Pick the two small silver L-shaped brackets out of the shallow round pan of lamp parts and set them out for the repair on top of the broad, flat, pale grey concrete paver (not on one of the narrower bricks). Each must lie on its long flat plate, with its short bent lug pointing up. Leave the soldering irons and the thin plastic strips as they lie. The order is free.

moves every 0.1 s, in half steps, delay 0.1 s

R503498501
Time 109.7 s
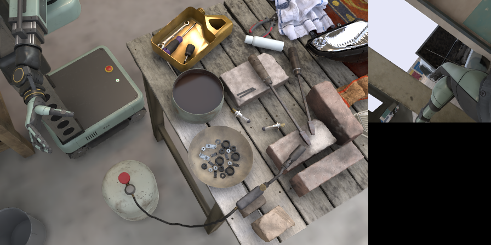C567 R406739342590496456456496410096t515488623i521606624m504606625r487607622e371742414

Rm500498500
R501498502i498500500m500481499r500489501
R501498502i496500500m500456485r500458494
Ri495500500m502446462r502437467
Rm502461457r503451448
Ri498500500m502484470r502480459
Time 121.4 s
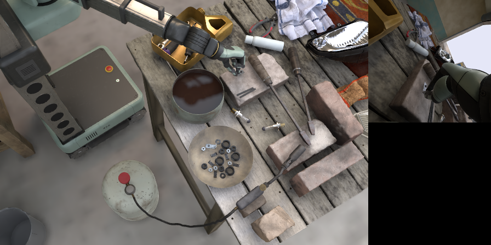C567 R546780417532587462586490549000t515541624i516553626m506545563r490543555e486735432

R501514502
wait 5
R500502500
hold
hold
hold
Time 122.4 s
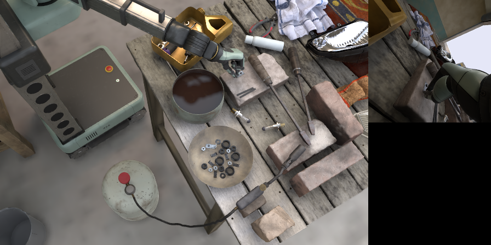C567 R546783417532587462586489549000t515541624i516552626m506545563r490543555e486739432

R501500502t502508497i501491497
Rt501503499i501497499
R500498500t500499500i500501500
hold
Rt500499500i500501500
hold
Rt500497500i499503500
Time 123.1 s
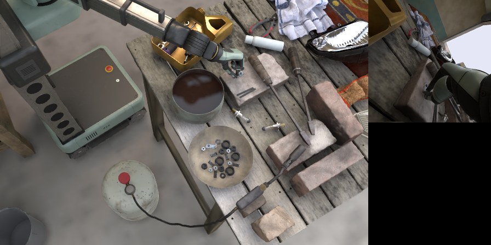C567 R546783417532587462586490549000t515539624i516554626m506545563r490543555e485738431

R501498502t500494500i499507499m500499503r500499503
R499496503m500499504r500499505
R498494501m500497506r500499505
R500484500m500500506r500499506
R501472497m500500505r500499505
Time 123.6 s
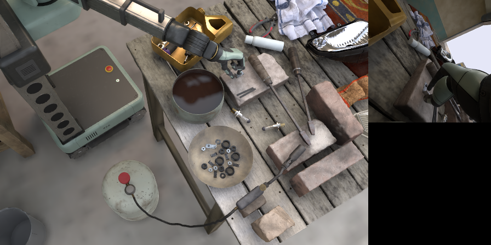C567 R546783417532587462586490549004t514533624i516561625m507543567r490542560e485738432

R498452486500504500500m500501504r500499504
R492440469500510500500
R482442436500518500500m500500502
R473452408500526500500r500500501
R466470387500534500500
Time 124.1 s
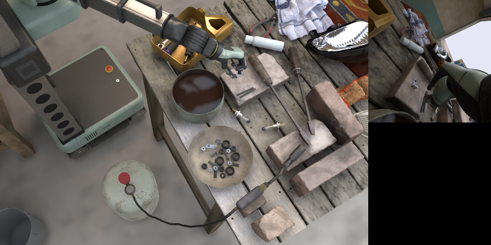C567 R544772410529587461589490543005t515533624i516562625m507543573r490540565e484730429

R463484375500538500500
R464498373500542500500
R464506373498542501500
R464516373498542501500
R463522377498542501500
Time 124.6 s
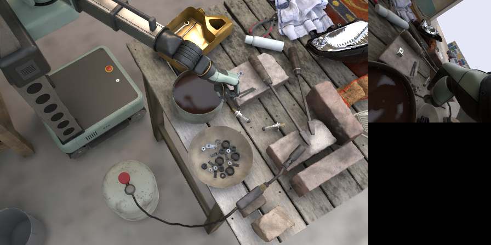C567 R535771382517587454598490516005t515533624i516562625m507543574r490540566e480727414

R466530385500538500500
R470534398500532500500
R476538417498524501500
R482536436498518501500
R489528457498512501500
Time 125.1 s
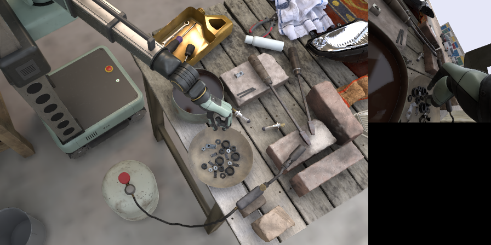C567 R529777361506588452599489493005t515533624i516562625m507543574r490540566e479733400

R492520473500508500500
R496512487
R498506494
hold
hold
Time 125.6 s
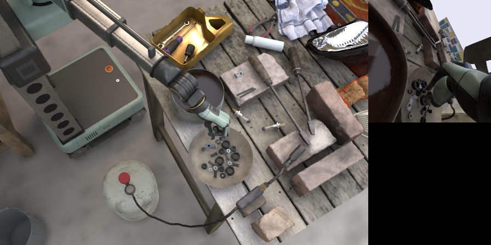C567 R527782354503588452599489487005t515533624i516562625m507543574r490540566e478737395

hold
hold
hold
R501496504
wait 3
R500508500
R501518496
R501536489
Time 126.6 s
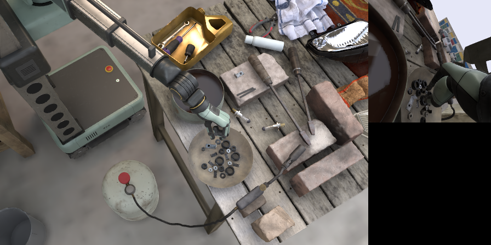C567 R527782354503587452599489487005t515533624i516562625m507543574r490540566e479737396

R500546487
R501548489
R500540494
R501528497
R500522500
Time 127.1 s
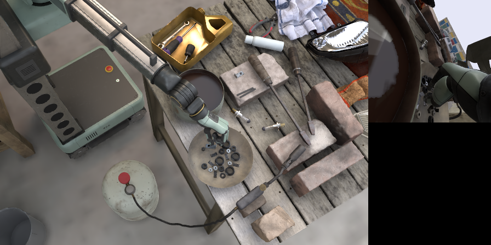C567 R527791351503587452599490487005t515533624i516562625m507543574r490540566e479745393

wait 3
R501498502
hold
Rt501501500
Rt500504500i500496500
hold
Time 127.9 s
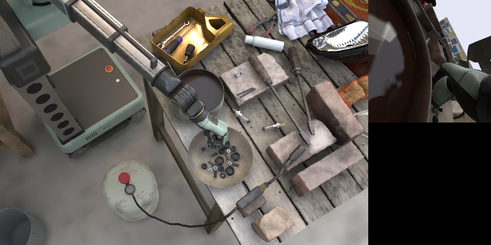C567 R527794351503587452599489487004t515533624i516561625m507543574r490540566e479748393

Rt500504500i500496500
Rt500504500i500496500
Ri500496500
Rt500504500i500496500
Rt500504500i501495500
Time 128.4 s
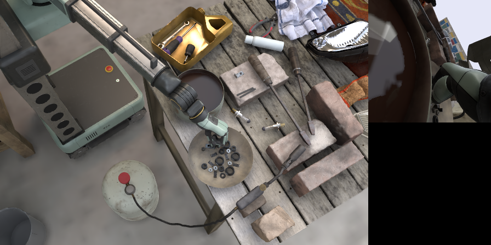C567 R527794351503587452599490487000t515539624i516555625m507543574r490540566e479748393

Rt501500500i500498500
Rt501504499i501495498r500500499
Rt501508497i502491496m500500497r500500497
Rt501513495i501492496
R501498502i501494497m500500497r500500497
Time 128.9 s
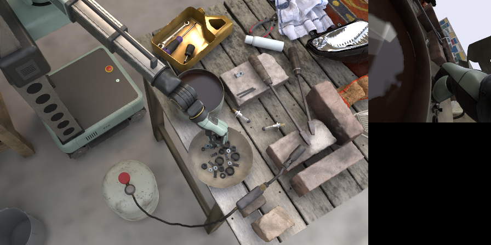C567 R527794351503587452599489487000t515538625i517550625m507543572r490540564e479748393

R501490502t501512496i501494497m500500497r500500497
R501480504t502512496i501494497m500500497r500500497
R502464506i501494497m500500497r500500497
R503452510
R504448511i501494497m500500497r500501497
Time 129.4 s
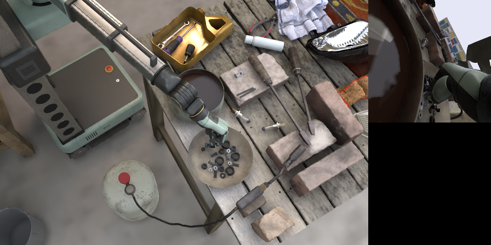C567 R527791351503587452599490487000t515538624i517550625m507543568r490540560e479745393

R506448513
R506458513
R506470513i501495497m500501498r500501499
R503482510
hold
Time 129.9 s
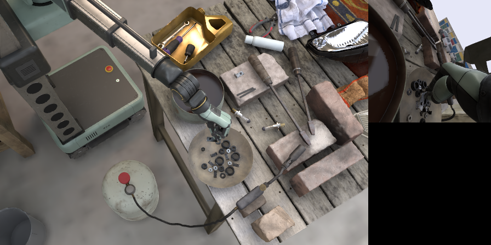C567 R528781354503587452599489487000t515538624i517550625m507544564r490542557e480737395

Ri501495497m500501499r500501499
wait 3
R503492510
R508486518498498501500
R516476537498492501500
R523470553500488500500
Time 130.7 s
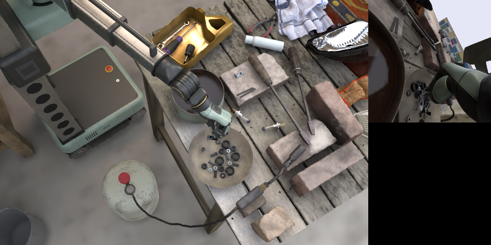C567 R528780355503587451599490487000t515538624i517550625m507545563r490543556e480736396

R534466575500480500500
R542466592500476500500
R548470604500470500500
R550476612500466500500
R551482614500464500500
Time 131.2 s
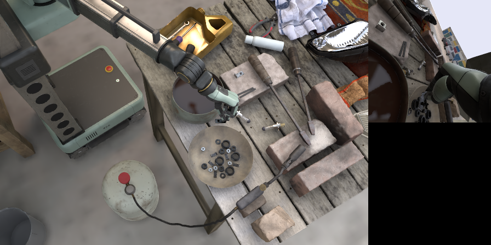C567 R536774371510587452599490501000t515538624i517550625m507545563r490543556e483730407

R551486616500462500500
R551490616502464499500
R553494613502464499500
R551504610502468499500
R546514599500472500500
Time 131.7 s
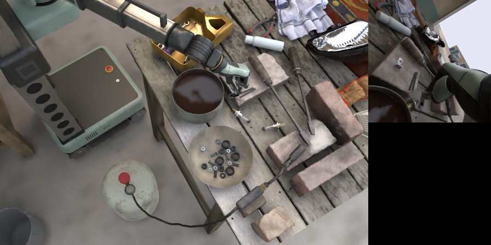C567 R546771393521587456596490525000t515538624i517550625m507545563r490543556e489728420

R535532577500478500500
R523544553500484500500t503513495i501495497
R513550529
R507544515
R502532506500498500500
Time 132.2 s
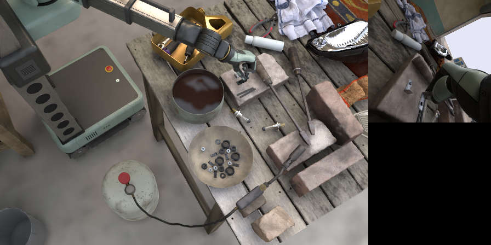C567 R555778411529587460590490543000t515539624i517550625m507545563r490543556e494734428

R499524503
hold
R501506502
hold
hold
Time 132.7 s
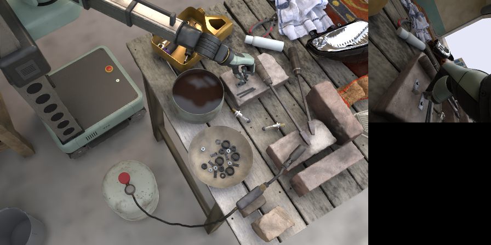C567 R555783412529587460590490543000t515539624i517550625m507545563r490543556e495738428

hold
R503500501t501506498i500498499
Rt501500500i500501500
R503498501t500499500
hold
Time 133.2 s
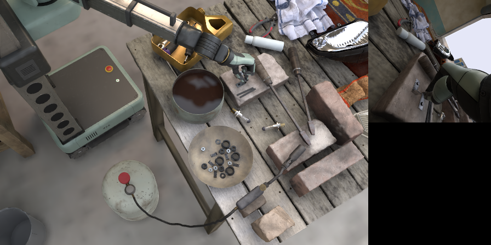C567 R555783412529587460590490543000t515537624i517550625m507545563r490543556e495738429

Ri499502501
Rt500500499i499503501
R501498502t501496499i499507501m500500501
Rt500492500i498512501m500499505r500498505
R501496502i498512501m500498507r500497506
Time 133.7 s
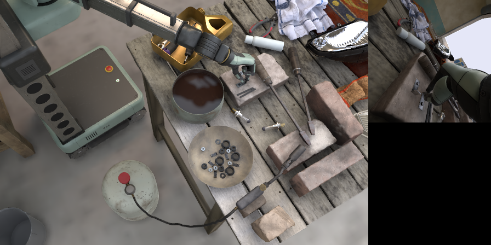C567 R555783412529587460590490543000t515535624i516553626m507545563r490543556e495738428

R501494502t500497500i499510500m500499507r500498507
R501488502t500501500m500500506r500499505
R501478502t500502500i500501498r500500504
R497464505t500503501i500499499
R494452508i500498499m499500501
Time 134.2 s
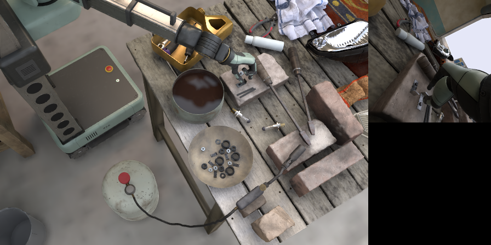C567 R555782412529587460590490543009t515530624i515563626m507543572r490540564e495737429

R491448511t500502500
R490452514m500500501
R492462513
R493474511
R496484508
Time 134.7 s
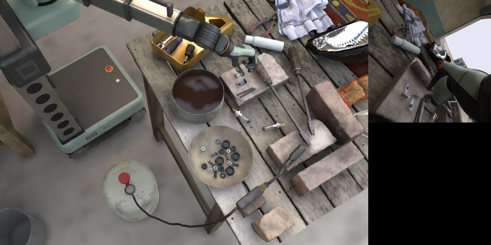C567 R554772414529587460590490543004t515533624i515561625m506544574r490540566e493728430

R499492503
hold
hold
hold
hold
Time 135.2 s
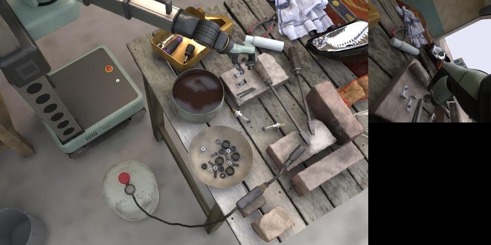C567 R553770414529587460590490543004t515533624i515561625m507544574r490540566e493727431

hold
hold
R501500502
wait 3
R499490503t500498500i500502500
R493478504t500494500i499506500
R482462510t500491500i499509500
R469452514t500489500i499510500
R452448521t500489500i500511500
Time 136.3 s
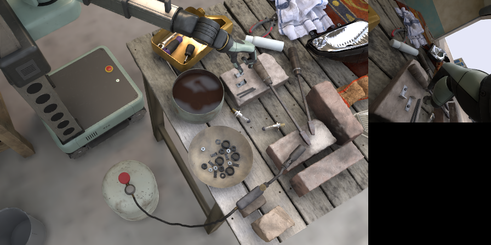C567 R552767415529587460590490543012t515528624i515566625m507544575r490540566e491725431

R441452527t500489500i500511500
R440462529t500489500i500511500
R447470525t500489500i500511500
R462480518t500489500i500511500
R473488513t500490500i500509500
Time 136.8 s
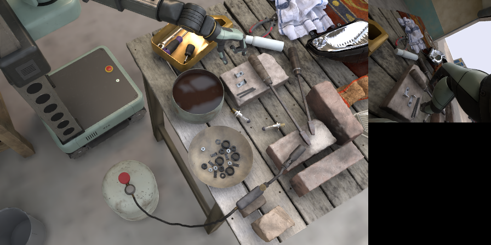C567 R540758420529587460590490543039t515510625i515584625m506544575r490540566e480717436

R486492509
hold
hold
hold
hold
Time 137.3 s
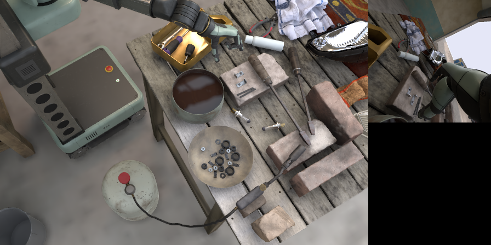C567 R537756421529587460590490543053t515500624i515593625m506544575r490540566e477716438

hold
hold
hold
hold
hold
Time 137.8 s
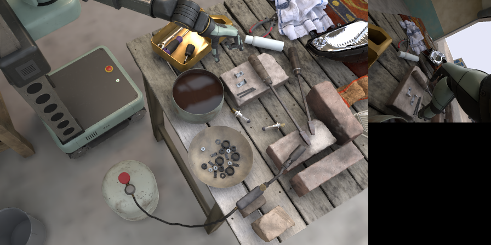C567 R537756421529587460590490543053t514500624i515593625m506544575r490540566e477716438

hold
hold
hold
hold
hold
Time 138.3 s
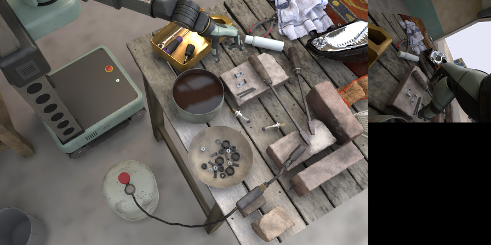C567 R537756421529587460590490543053t514500624i515593625m506544575r490540566e477716438

done
